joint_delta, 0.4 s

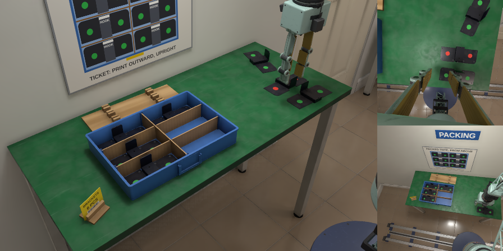R joints -3 33 143 10 4 -3, 505 32 117, 1 1 -100, -7 -100 -1, 60. Torso joints 154. Camera -104 962 758, 60 -48 -63, -63 -78 -1

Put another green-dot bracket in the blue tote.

R595523537342445564500
